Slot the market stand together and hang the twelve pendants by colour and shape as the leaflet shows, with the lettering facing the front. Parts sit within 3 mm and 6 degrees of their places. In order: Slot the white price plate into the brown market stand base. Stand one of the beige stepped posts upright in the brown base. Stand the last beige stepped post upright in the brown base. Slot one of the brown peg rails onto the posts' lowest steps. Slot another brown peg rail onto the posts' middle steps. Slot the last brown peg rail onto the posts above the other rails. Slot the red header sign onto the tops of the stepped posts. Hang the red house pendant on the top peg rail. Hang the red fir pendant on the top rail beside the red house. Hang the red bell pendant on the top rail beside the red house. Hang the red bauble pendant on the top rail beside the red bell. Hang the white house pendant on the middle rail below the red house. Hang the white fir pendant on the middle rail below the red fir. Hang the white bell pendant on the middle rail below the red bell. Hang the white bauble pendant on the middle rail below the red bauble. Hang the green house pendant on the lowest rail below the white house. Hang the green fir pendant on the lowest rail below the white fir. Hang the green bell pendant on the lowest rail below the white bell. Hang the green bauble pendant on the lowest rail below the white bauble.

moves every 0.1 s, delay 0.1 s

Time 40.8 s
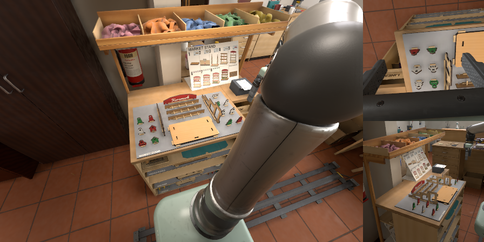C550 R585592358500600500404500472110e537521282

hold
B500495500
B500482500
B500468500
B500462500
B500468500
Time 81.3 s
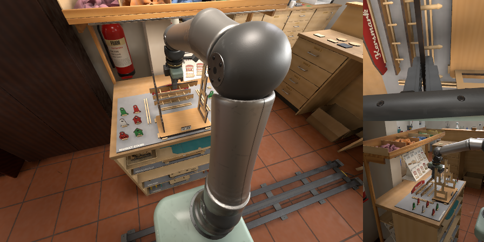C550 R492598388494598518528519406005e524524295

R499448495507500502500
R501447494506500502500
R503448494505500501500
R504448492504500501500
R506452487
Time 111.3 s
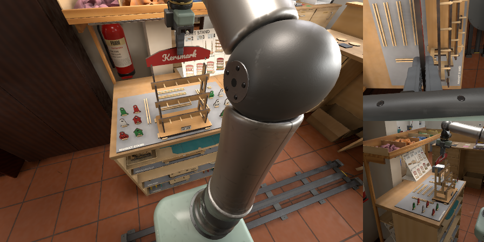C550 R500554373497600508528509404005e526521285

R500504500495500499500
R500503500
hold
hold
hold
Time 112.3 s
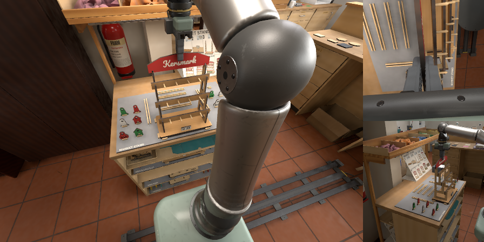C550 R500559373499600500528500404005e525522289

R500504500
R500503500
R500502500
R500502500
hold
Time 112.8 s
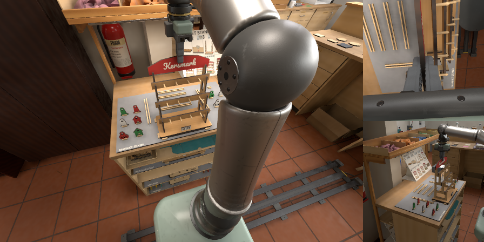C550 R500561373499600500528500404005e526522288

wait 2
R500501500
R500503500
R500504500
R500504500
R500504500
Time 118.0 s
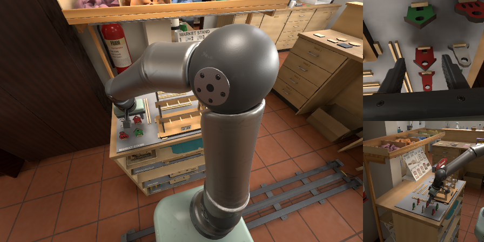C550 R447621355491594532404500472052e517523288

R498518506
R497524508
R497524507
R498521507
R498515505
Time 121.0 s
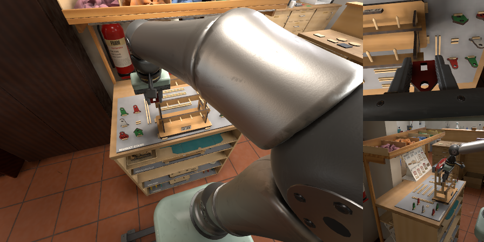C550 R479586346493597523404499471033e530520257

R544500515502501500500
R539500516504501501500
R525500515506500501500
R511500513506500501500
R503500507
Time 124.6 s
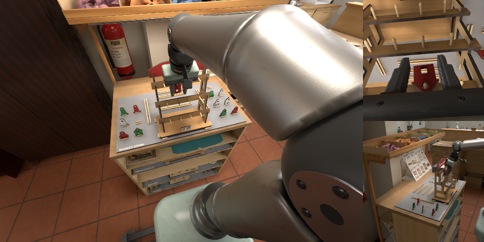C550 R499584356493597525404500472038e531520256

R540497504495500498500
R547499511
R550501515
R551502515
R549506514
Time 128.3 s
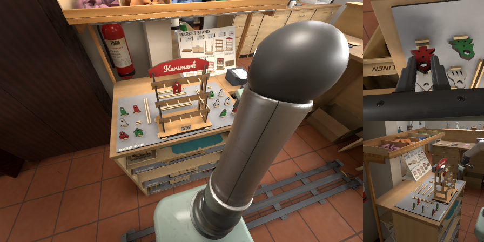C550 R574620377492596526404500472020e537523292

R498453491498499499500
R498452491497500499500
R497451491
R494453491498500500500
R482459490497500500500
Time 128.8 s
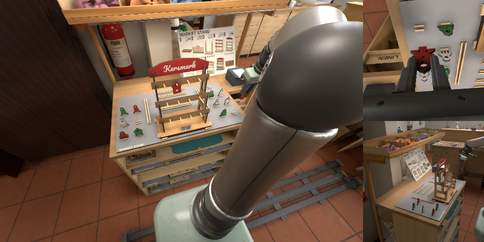C550 R572594372494597523404500472020e535521280

R469468491497500500500
R459480491498500499500
R453489491498500499500
R451493492498500500500
R451494492498500500500
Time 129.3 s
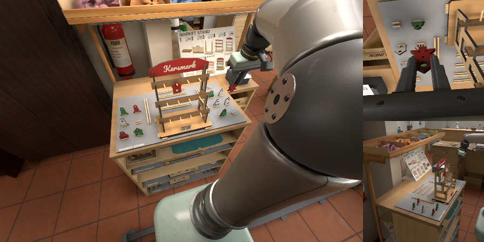C550 R549580366495598519404501472020e533520267

R451495491498500500500
R450496490
R451498488
R452500487
R452500487501499501500
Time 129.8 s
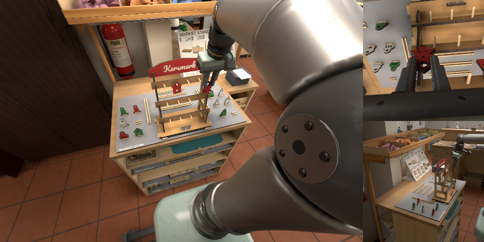C550 R525578361496598517404501472020e532520261

R452500487
R452499487501500501500
R452500488
R453500489502500501500e495500498
R457500491503500501500
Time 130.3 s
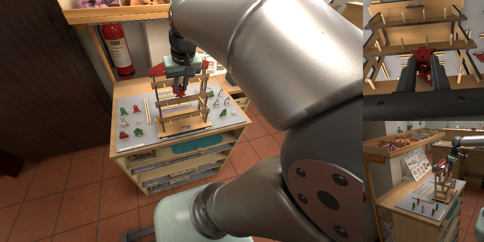C550 R498578354495598519404500472020e531520257

R471500497505500502500
R484500503506500502500
R493500503
hold
hold
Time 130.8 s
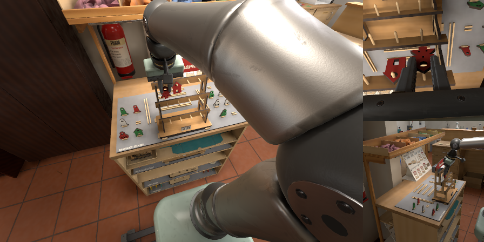C550 R486578353493596526404500472020e530520256

hold
hold
hold
R501500500
R502500501
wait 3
R498500504500500501500
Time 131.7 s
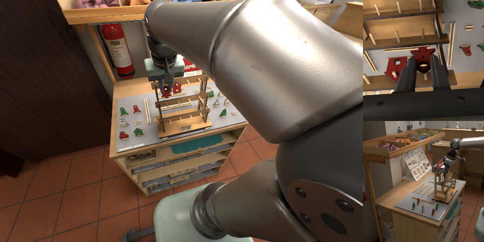C550 R487578353493596526404500472020e530520256

R497500508
R497500511500499501500
R497500510
R497500507
R498501504
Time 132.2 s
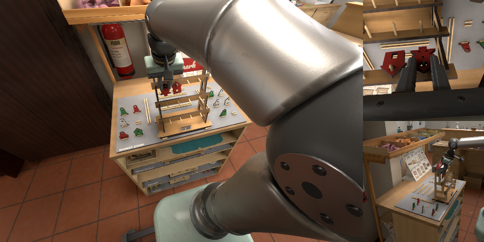C550 R485578357491596526404499472020e529520260

R500500502
hold
hold
hold
R500500500500500500510
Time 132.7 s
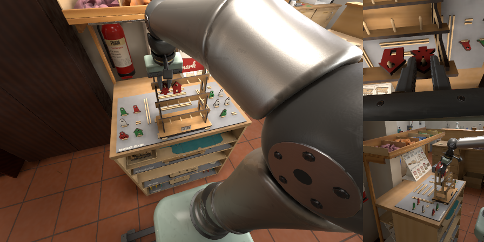C550 R485579358491596526404499472020e529520261

R500500500500500500508
hold
hold
hold
hold
R503496490497501499500
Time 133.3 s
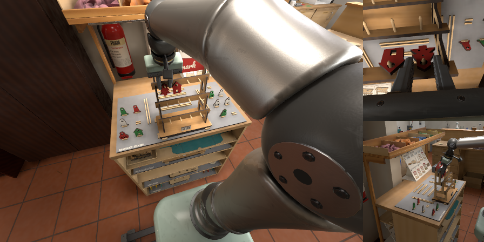C550 R485579358491596526404499472028e529520261

R503493480494501497510
R491492475494500497500
R475496476496500498500
R462504484
R456513494500500500500
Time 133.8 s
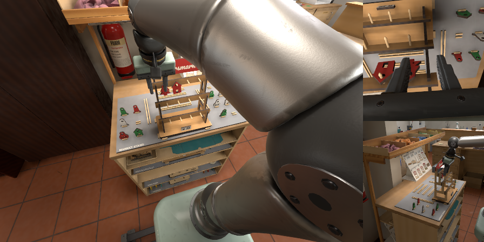C550 R479576348495598519404500472038e529520259

R457524504501500501500
R461531509502500501500
R463534513502499501500
R465535515502499501500
R470535521503500501500
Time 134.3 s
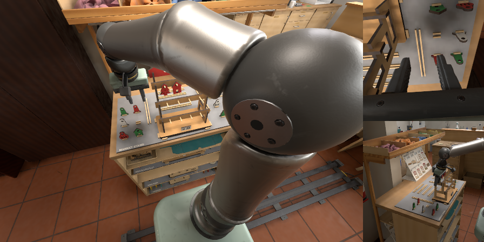C550 R456591351494598521404500472038e524520273

R475535528503500501500
R480534533502500501500
R485533537502500501500
R488531538502500501500
R489529535502500501500
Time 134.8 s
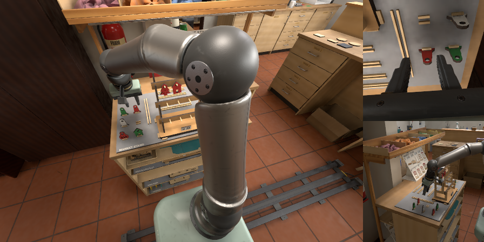C550 R444610368493597525404500472038e515525295

R491524526
R493518516
R496509507
hold
hold
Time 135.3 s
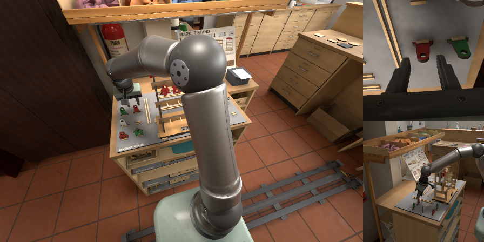C550 R440620377493596526404500472038e509531307

R501500501
hold
hold
R500508502
R499517504501499501500
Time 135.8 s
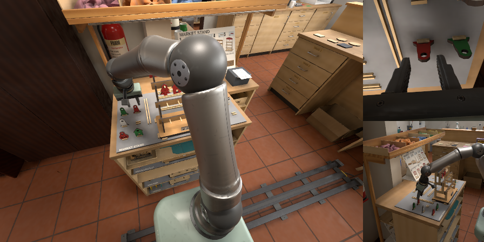C550 R440620378492596526404500472038e509531307

R498518505
R499514504500500500500
R500508503
R500502501
hold
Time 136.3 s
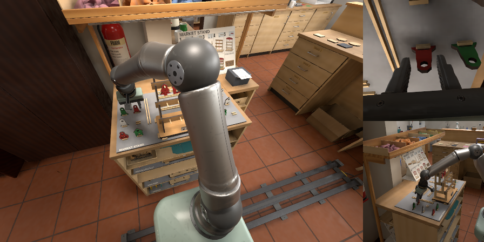C550 R440627380492596526404500471038e507533310

R500500500500500500462
R500500500
hold
hold
hold
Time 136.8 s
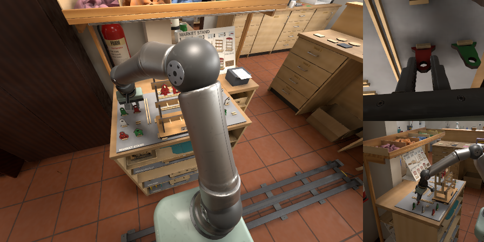C550 R440627380492596527404500472020e507533310

hold
R500490499
R501477496
R503464489
R506458481
R509456474
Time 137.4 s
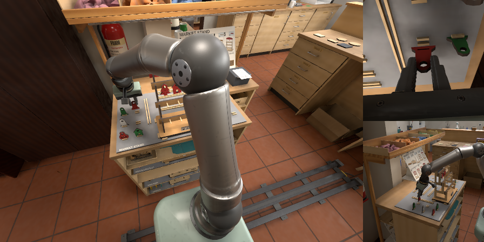C550 R441615376492596527404500471020e509530305

R511458469499500499500
R513460467498500499500
R515461467497500499500
R519462467496500499500
R523465469496500499500
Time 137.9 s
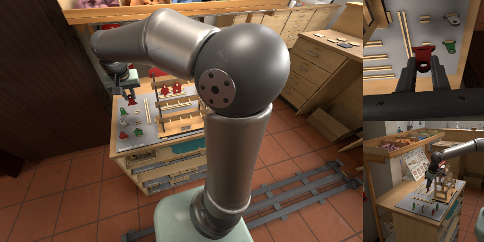C550 R449590357493597523404500471020e520522283

R533472474497500499500
R543479480497500499500
R550485487496500499500
R552490495
R553495503
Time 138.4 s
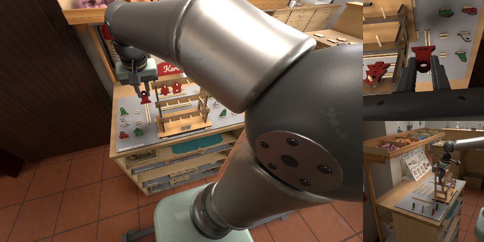C550 R470579348493598519404499471020e527520266

R553498508
R552499513
R552500516501501499500
R550500517502501500500
R545500516503500500500
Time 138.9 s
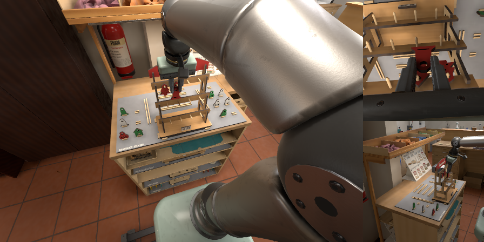C550 R499578354494598519404499472020e531520257

R529500514505500501500
R514500512507500501500
R505500508
hold
hold
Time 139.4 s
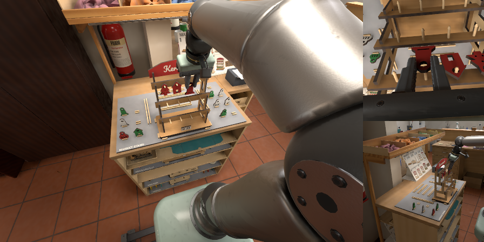C550 R510579360492596527404500471020e532520255

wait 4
R499500499
hold
hold
hold
R499500505
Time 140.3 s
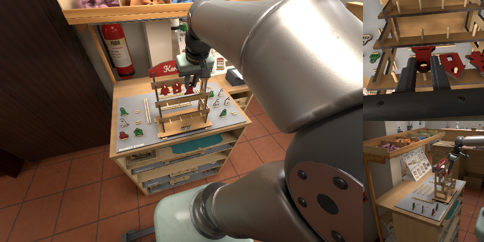C550 R510578360492596527404500471020e532520255

R498499509
R497500511
R497500510
R497500508
R498500505
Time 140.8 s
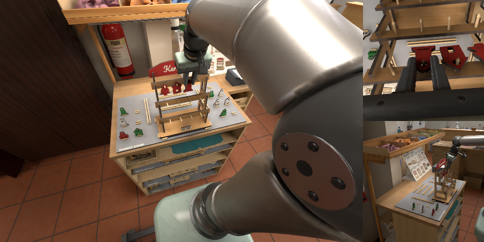C550 R508578364492596526404500472020e531520260

hold
hold
hold
R500500500500500499510
R500500500500500499508
hold
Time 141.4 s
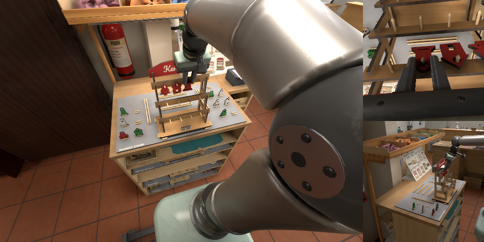C550 R508578365493596527404501472029e531520261

hold
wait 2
R503497490497500500500
R504493481494500499510
R493492476494501499500
R479494475496500499500
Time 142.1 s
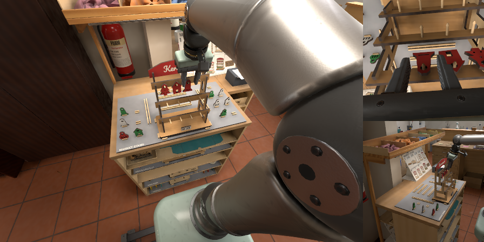C550 R509576360494597522404500472038e531520259

R466497478498500499500
R457500484
R452501488
R453501487
R453505486
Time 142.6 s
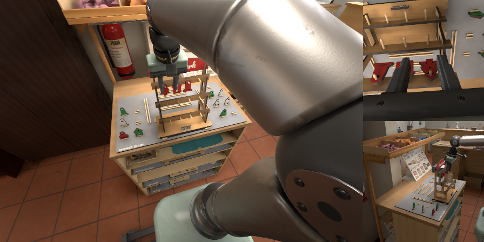C550 R487575350495598519404501472038e530520257

R454511486
R458520487501500501500
R462527488502500501500
R465531488502499501500
R468534489502499501500
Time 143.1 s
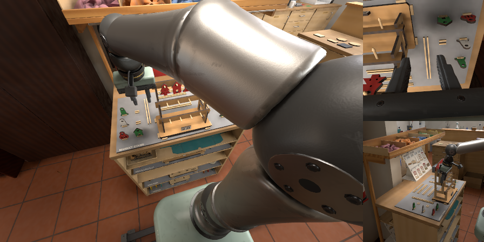C550 R464586342495598521404501472038e528520263

R469536489502500501500
R469536489502500501500
R468536489502500501500
R469535489502500501500
R470534490502500501500
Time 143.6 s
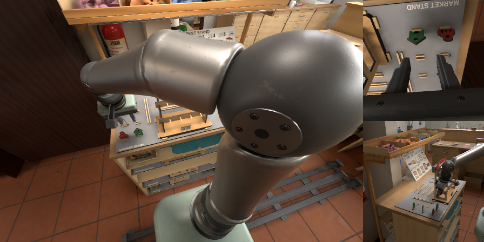C550 R446606336494597524404501472038e522520273

R473532492502500501500
R481526497
R489518502
R495509503
hold
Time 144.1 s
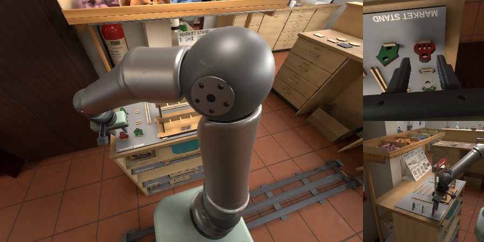C550 R435620334493596526404501472038e514523285

hold
hold
hold
R499508502
R498516505500500501500e497504512
R498517505
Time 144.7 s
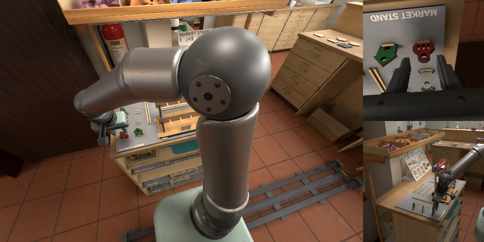C550 R435621335493596526404500472038e513523287

R499513504
R499508502
hold
hold
R500500500500500500462
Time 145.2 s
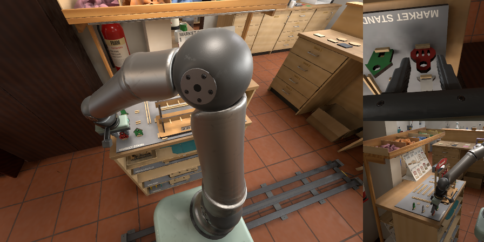C550 R434627336492596526404500472038e511525291

hold
hold
hold
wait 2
R501489499
R501477499
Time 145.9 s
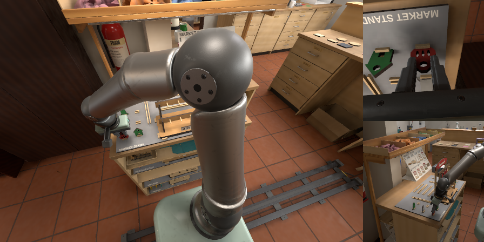C550 R434627336492596526404500472020e511525291

R503465497
R504457495499500499500
R506452493498499499500
R506452494498500499500
R507452494498500499500
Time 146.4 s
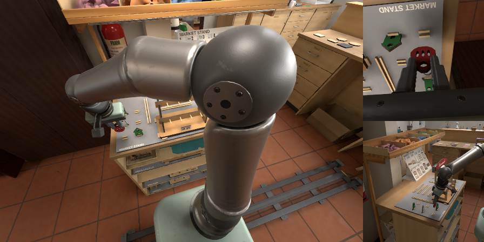C550 R436607334492596525404500472020e518522281

R510453496498500499500
R521459502497500499500
R532468508497500499500
R540480515
R544489518498500499500
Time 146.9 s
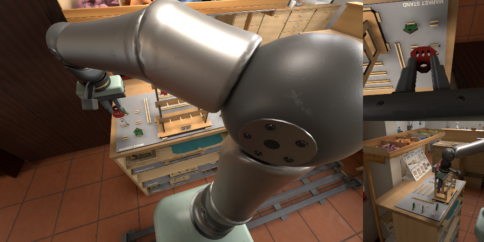C550 R446583334494598521404500471020e524520270

R546494520498500499500
R546495520498500499500
R547495518
R547496518
R547498516
